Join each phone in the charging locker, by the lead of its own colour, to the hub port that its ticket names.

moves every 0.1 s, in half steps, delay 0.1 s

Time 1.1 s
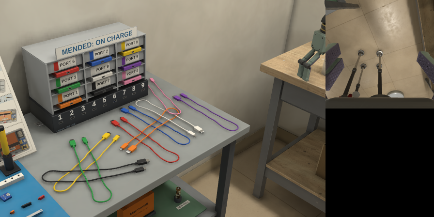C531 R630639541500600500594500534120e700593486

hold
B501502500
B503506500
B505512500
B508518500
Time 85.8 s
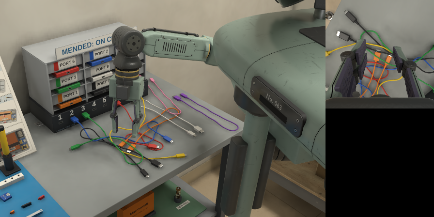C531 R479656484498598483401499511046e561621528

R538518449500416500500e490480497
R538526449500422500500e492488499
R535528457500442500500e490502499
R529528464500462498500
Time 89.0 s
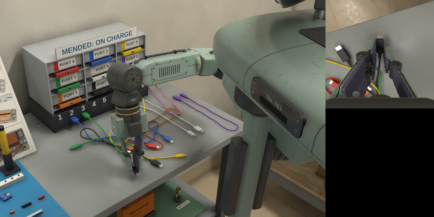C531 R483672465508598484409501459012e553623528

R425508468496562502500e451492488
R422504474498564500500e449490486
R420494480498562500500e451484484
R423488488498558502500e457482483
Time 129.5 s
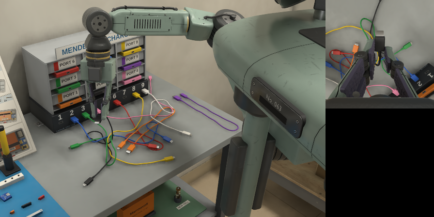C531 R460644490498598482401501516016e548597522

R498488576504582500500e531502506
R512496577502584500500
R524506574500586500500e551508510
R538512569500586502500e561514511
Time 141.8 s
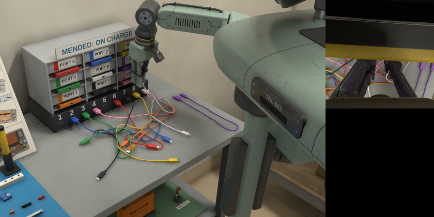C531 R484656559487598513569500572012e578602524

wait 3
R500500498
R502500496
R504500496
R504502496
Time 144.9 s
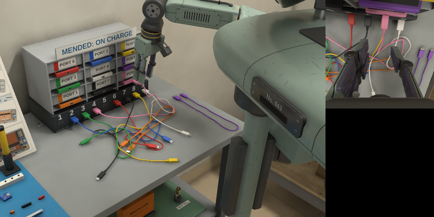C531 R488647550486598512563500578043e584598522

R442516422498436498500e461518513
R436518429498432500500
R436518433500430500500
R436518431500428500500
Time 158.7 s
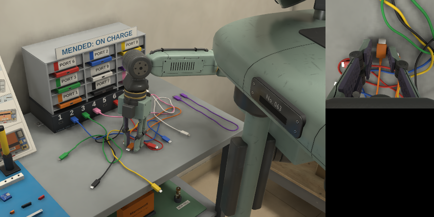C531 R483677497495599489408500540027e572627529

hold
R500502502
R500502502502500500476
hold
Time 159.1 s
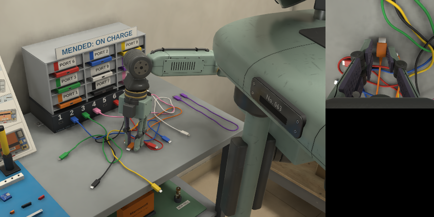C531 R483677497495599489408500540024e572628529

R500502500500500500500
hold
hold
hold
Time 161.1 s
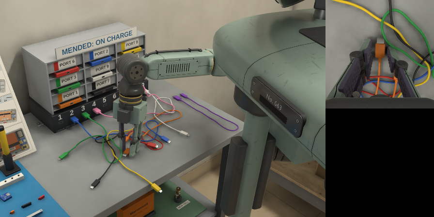C531 R480677490495599489408500540026e567626529

R503500508500502500500
R505500514
R505500516500502500500
R505500514500502500500
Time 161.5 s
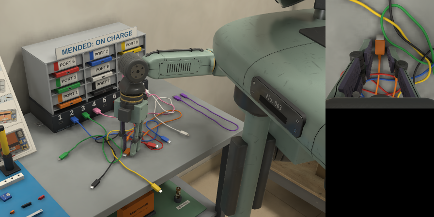C531 R480677492495599489409500541026e568626529

R503502508500502500500
hold
hold
R500502500500500500474
hold
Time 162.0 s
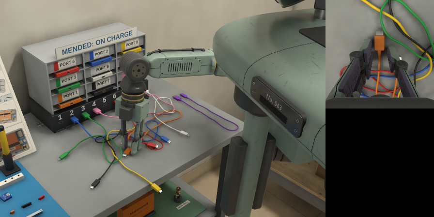C531 R481677493495599489409500542026e569626529

hold
hold
hold
hold
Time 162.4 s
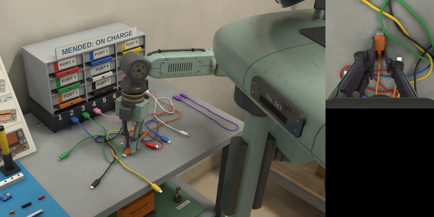C531 R481677493495599489409500542016e569626529

hold
hold
hold
hold
R498488498
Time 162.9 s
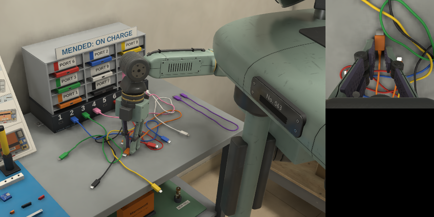C531 R481677493495599489409500542016e569626529

R496470496500502500500
R483450485500516500500
R466440473500534500500e462454497
R448454458498554500500e447448494
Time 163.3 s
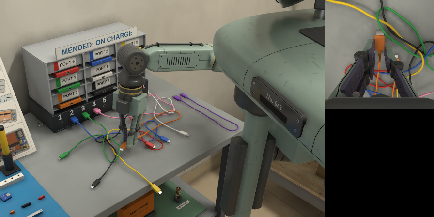C531 R478669491494599490413500549016e567623529

R434472451498572502500
R428486460500580502500
R425488470500586502500
R426490484498584502500e436466481
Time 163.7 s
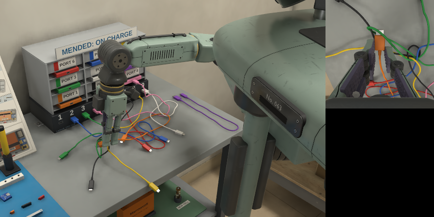C531 R464663482489599494451499587016e553613527

R428492498498584502500e440462477
R427494514500586502500e444468476
R434498529500586502500e450478478
R448506550500586504500e469484484
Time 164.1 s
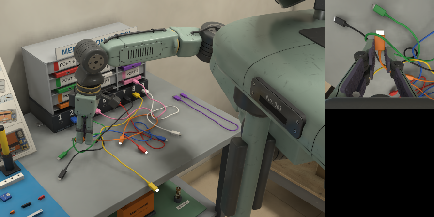C531 R449662483487599502511500599016e539606522

R463510569502584504500e483490491
R464514581502576502500e483498493
R458520580500564502500e473504490
R457528564500538502500
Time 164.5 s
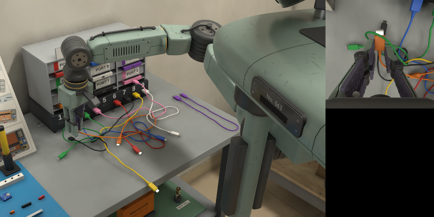C531 R440664498489599509565500576016e533604519

R462532547
R474524528502502500500
R487514515
R495506506
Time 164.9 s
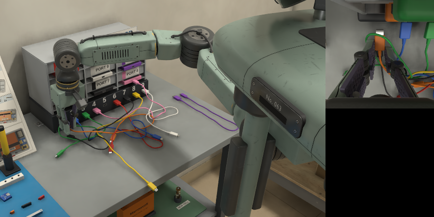C531 R433670507491599511574500568016e528608518

hold
hold
hold
R509498489
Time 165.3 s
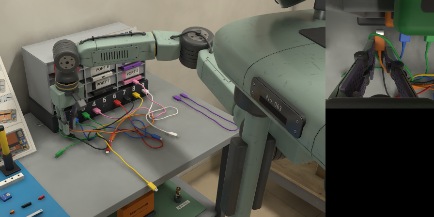C531 R432670507490599511573500568016e527608518

R518498478
R528498470e521488506
R535500463e525488508
R530500469e521490506
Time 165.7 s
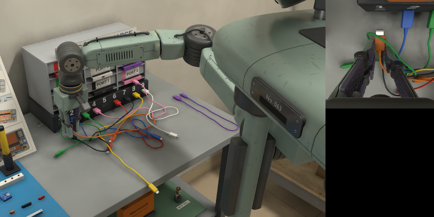C531 R437670502490599512573500568016e530607519

R518500478
R509500491
R504500498
hold
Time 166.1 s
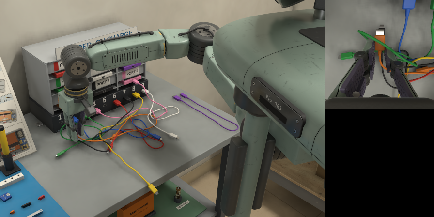C531 R440670499490599511573500568016e532606519

hold
hold
hold
hold
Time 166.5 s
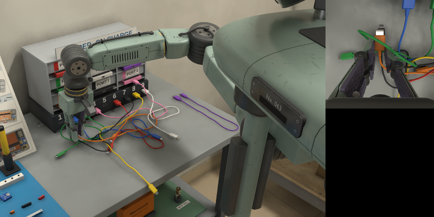C531 R440670498490599511573500568016e532606519

R494494504
R489486511
R480480522
R472482530500500502500
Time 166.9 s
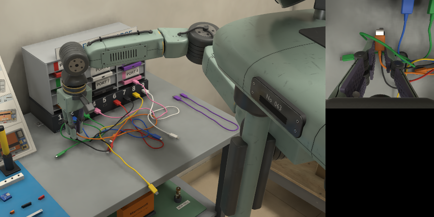C531 R439668500490599511573499568016e532606519

R469496533
R472512528
R482518520e486506495
R493516509
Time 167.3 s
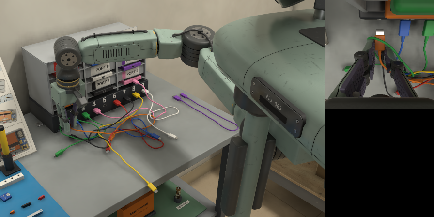C531 R433668507490599511573500568016e528607518

R498510502
R500504500
hold
hold
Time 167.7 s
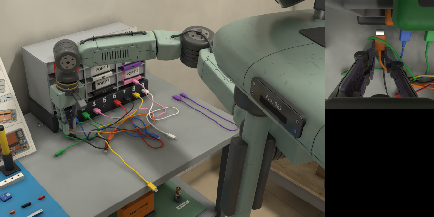C531 R432670507489599511573500568016e528608518

hold
R498500500
R496500504
R494500504
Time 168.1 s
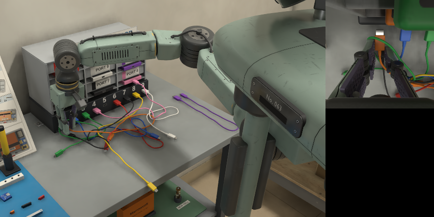C531 R432670507489599511573500568016e527608518

R496500504
R496500504
R496498504
R496500504
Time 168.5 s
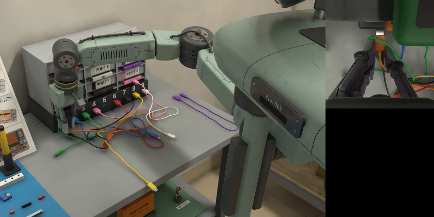C531 R431670508490599511573500568016e527608517

R496500504
R496500504
R496500504
R496500502
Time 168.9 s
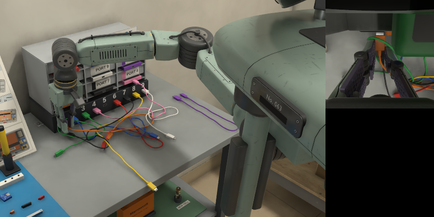C531 R431670509490599511573500568016e526609517

R500500500
hold
hold
hold
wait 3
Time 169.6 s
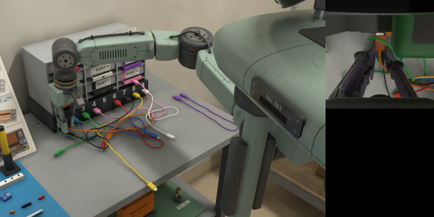C531 R431670509489599511573500568016e526609517

R502500498
R502500496
R504500494
R504502494
R502502498
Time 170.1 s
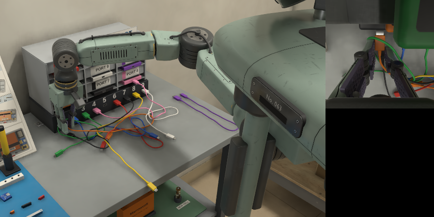C531 R431670508489599511573500568016e527608517

R496500504
R493500509
R493500509
R493502507
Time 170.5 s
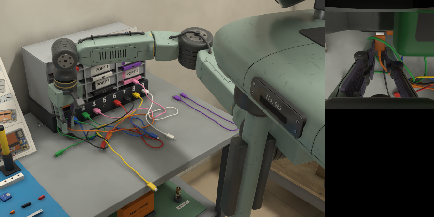C531 R431670509490599511573500568016e526609517

R491502509
R489502511
R489502511
R489504511
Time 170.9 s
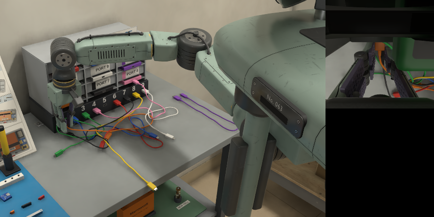C531 R430670510490599511573500568016e525609517

R489504513
R489504513
hold
hold
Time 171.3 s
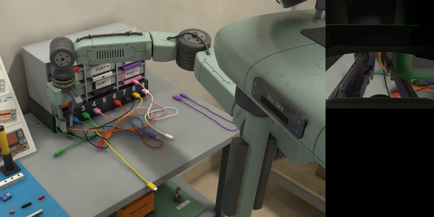C531 R429670510491599510573500568016e524610517

R495502506
R498500500502500504510
R500500500502500502508
hold
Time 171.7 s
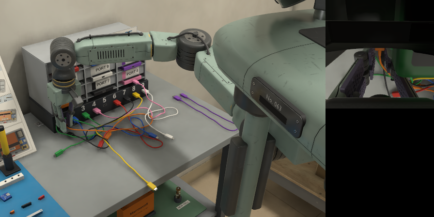C531 R429670510490599511573500568018e525610517

hold
R500498498
R504488496
R509476489500500500506
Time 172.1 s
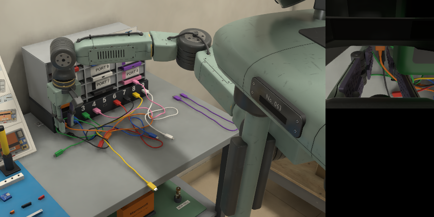C531 R430669510490599511573500568024e525609517

R526462474e520472502
R544456454500496500500e535464507
R566466444498482500500e551472516
R578486442498470498500e562486521
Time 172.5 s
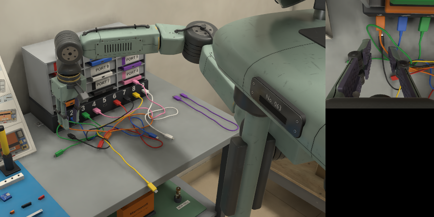C531 R436661503489599511571500570030e529604518

R574502454498472498500e558496519
R560506467498482498500
R540506479498490496500
R523506486
